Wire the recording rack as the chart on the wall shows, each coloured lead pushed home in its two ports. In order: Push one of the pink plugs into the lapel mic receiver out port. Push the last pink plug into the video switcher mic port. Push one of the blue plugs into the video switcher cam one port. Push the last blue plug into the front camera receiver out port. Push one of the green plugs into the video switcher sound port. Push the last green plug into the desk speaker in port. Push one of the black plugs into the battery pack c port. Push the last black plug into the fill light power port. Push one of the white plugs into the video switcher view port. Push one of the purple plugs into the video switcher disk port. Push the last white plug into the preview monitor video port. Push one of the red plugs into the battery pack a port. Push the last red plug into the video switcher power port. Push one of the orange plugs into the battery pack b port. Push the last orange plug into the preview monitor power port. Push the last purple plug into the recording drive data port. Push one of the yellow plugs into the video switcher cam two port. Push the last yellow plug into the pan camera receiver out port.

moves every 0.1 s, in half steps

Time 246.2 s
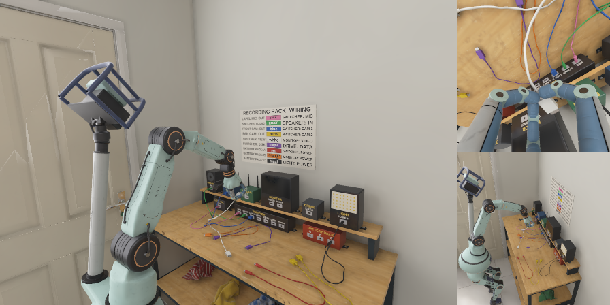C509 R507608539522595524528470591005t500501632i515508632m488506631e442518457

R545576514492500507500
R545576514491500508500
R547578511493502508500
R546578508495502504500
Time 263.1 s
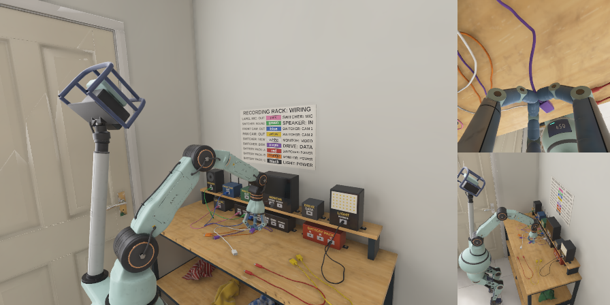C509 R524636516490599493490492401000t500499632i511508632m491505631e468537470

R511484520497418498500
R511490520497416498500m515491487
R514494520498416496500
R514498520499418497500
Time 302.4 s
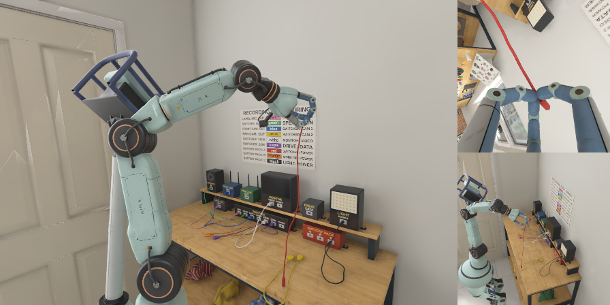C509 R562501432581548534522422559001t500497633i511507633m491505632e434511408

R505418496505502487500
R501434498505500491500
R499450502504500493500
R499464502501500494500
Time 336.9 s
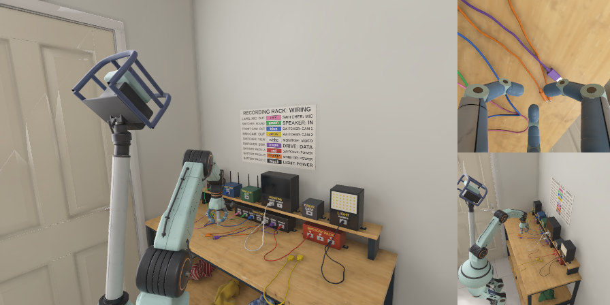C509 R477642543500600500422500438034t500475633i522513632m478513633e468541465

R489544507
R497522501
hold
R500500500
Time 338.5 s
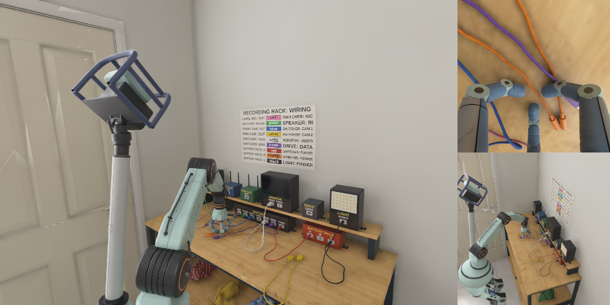C509 R481657545500600500422500438028t500478632i519511632m481511632e470550471

Rm498501501
Rt500499501i502501502
Rt500505501i497498501m503498501
hold
Ri496498500m504498500
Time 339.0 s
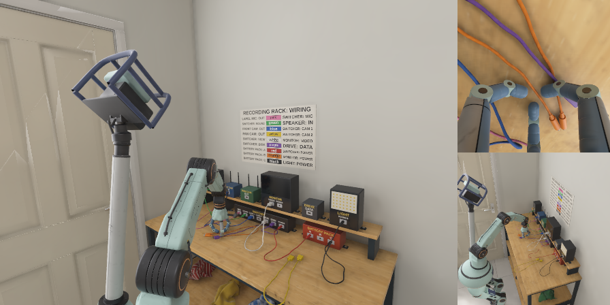C509 R481657545500600500422500438022t500482633i517510632m483510633e470550471

Rt500504500i496498500m504497500
Ri496498500m504498500
R498506499t500503500i496498500m504498500
Rt500503500i496498500m504498500
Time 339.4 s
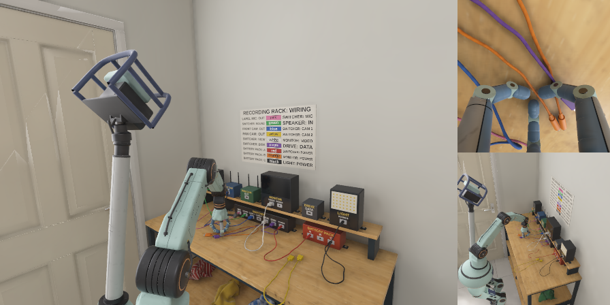C509 R481657545500600500422500438014t500485632i514508632m488507632e470550471

Rt500504500i496498500m504498500
Ri496498500m504498500
Rt500504500i501500500m504498500
Rt500504501m504498501
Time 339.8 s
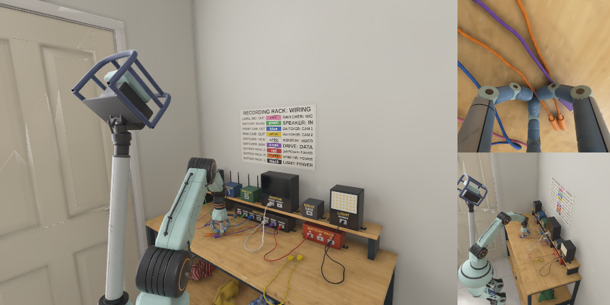C509 R481657545500600500422500438006t500490632i512507632m492505632e470550471

Rt500504501m504498501
Rt500504501i501501501m504498501
Rt500504500m504497500
Rt500505500m504497500
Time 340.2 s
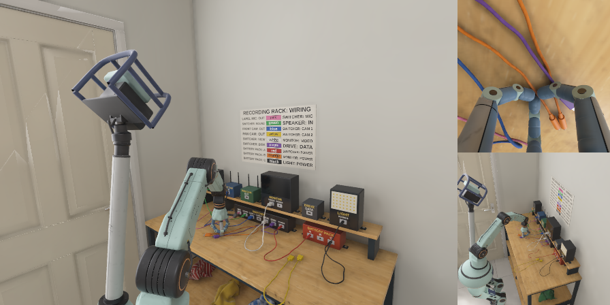C509 R481656546500600500422500438003t500493633i513508632m495505633e470550471

Rt500506499m505496499
Rt500506499
Rt500503498i498499499m503496497
R499510497t500506495i494496496m507494493
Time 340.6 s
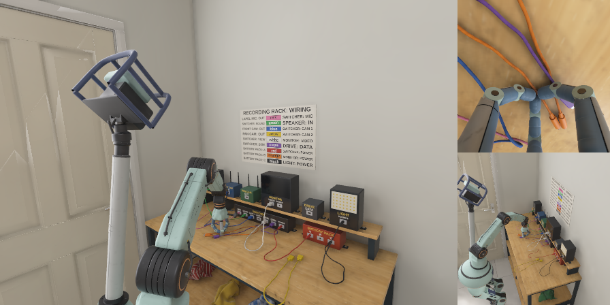C509 R481656546500600500422500438002t500494634i512508632m495505634e470550471

Rt500509493i490494493m511491490
R499506497t500510492i490494493m512490489
R499494497t500510493
R495482497500498500500
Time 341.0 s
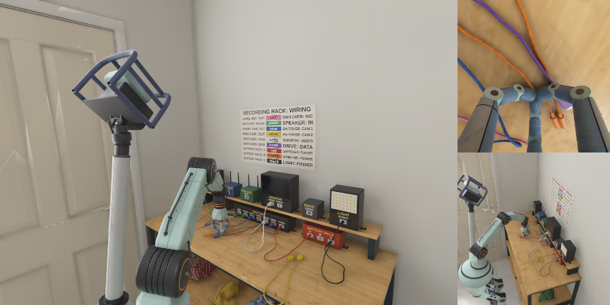C509 R481655545500600500422500437001t500494634i510506631m496505634e470550471

R485468498500496500500
R469466501500492500500
R449480505500482500500
R435500509500478500500
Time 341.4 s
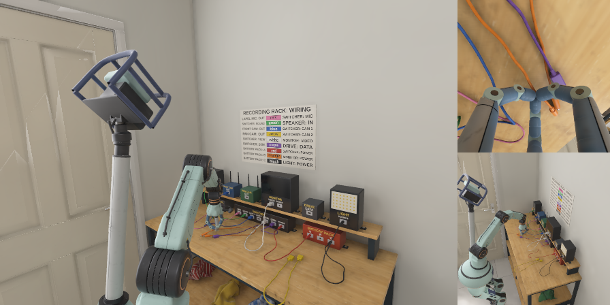C509 R472650546500600500429500430001t500494634i510506631m496505634e466547469

R434512511500486500500
R444520510
R459524507
R475524504
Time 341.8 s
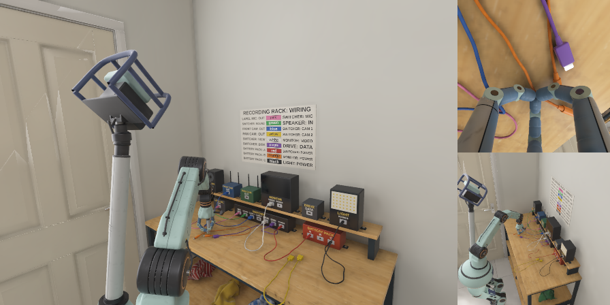C509 R461655548500600500431500427001t500494634i510506631m496505634e461549472

R489512503
hold
R500500500
hold
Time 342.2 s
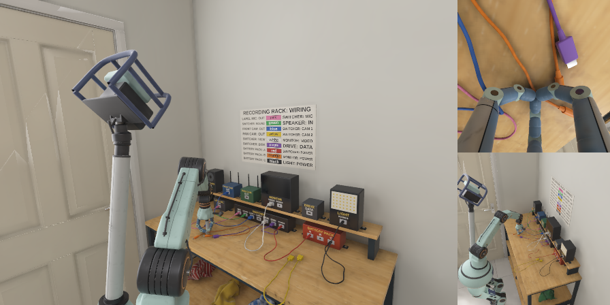C509 R461656548500600500431500427001t500494634i510506631m496505634e460550473

Rt500509493i492495494m511491490
Rt500498499i501500501m500497498
Rt500480506i515508507m482508505
Rt500467508i523513509m471514507
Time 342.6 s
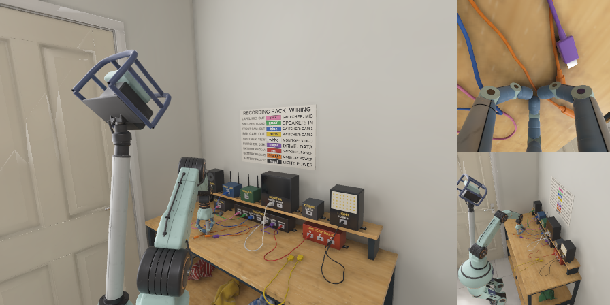C509 R460656548500600500431500427017t500484636i517510635m488508636e460550473

Rt500477506i523513508
Rt500479504m482510504
Rt500486501i510506503m488507502
Rt500486500i508505502m490506501
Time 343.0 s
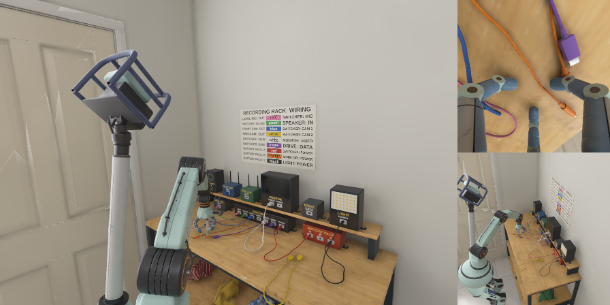C509 R460655548500600500431500427059t500461640i532518640m468519640e460549472

Rt500493498i508504502m491505501
Rt500499496i508504502
Rt500504498m495502502
Rt500504502i507504503m497502502
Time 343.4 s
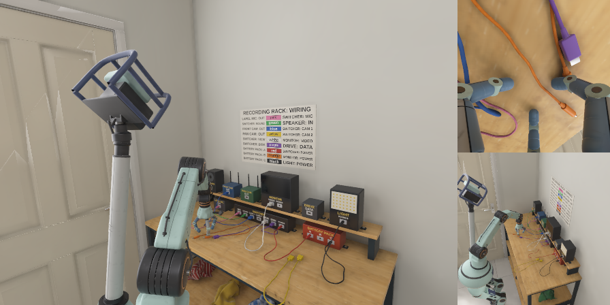C509 R461655548500600500431500427065t500459637i533519640m464521640e460549472

Rt500503504i507504503m497501502
Rm498501502
R499508497
R499506497m499500502
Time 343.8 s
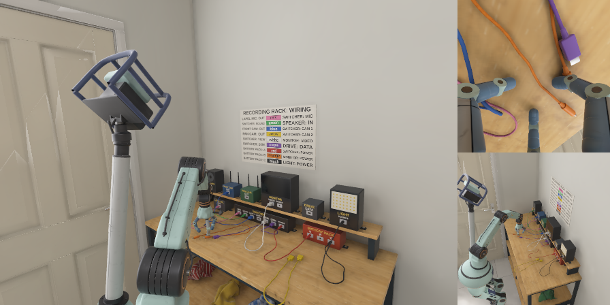C509 R461654548500600500431500427065t500461641i535520641m464521641e460549472

Rt500500501
R500504500i505503502m500500501
R500502500m500500501
R501502498m501500501
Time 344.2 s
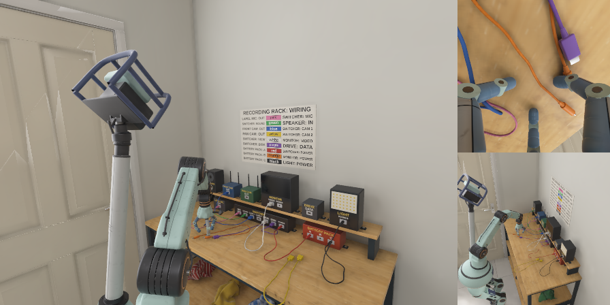C509 R460654548500600500431500427066t500461641i537521642m464520642e460549472

R501500498i503501501
R500500500i502501501m502500500
R500498500i500500501
Ri499500500m502499499
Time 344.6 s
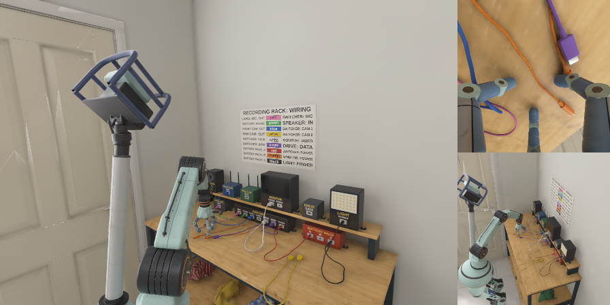C509 R461654548500600500431500427066t500461642i538522643m465520642e460549472

R500494500i497499499m501499499
R500490500i496498498
R500484500m500500499
R500478500
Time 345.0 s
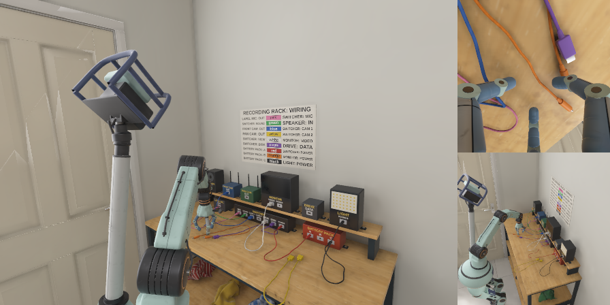C509 R461651548500600500431500427063t500461641i534520641m466519641e460548471

R500476500
R500484500
hold
hold
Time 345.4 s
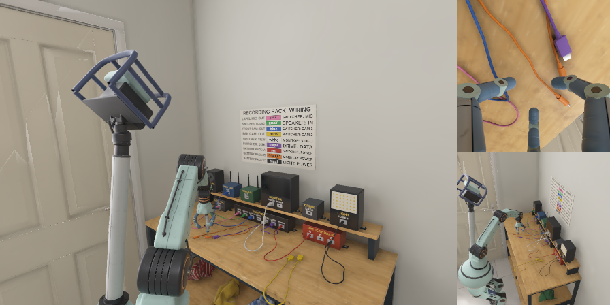C509 R460648548500600500431500427063t500461641i534520641m466520641e460546470

R490488497499502502500t500501499i498498497m502499497
R476478493499506506500t500508495i489494492m511494492
R455482486499510513500t500512491i490494492
R437494481499514518500i491495495m509495495
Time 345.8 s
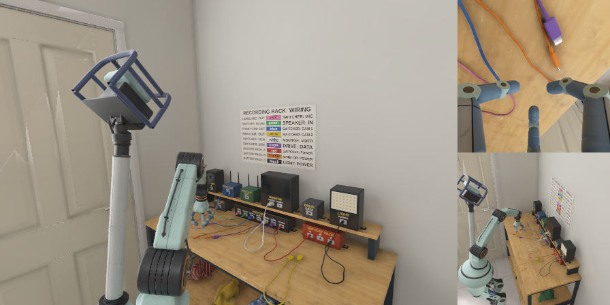C509 R453645546493600500427495431042t500470635i525514634m475514634e459544468

R437502481500512516500t500505496i499499498m501499498
R449504485500510512500t500502499i498499499m502499499
R473504491499506506500t500501501
Rt500494503i494497498m505497498
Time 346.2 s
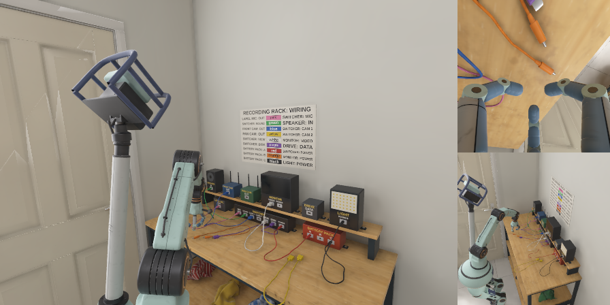C509 R444646543486599500424490436036t500473633i523513632m478513632e457541467

R500500500t500502500i499499500m501499500
hold
R502500497500496500500
R511500485500474500500
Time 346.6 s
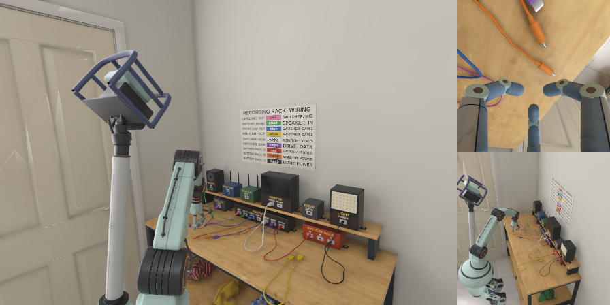C509 R444646542486599500426489433033t500475633i521512632m479512632e457541467

R518500473500454500500
R521500468500448500500
R519500471500452500500
R512500484499470502500
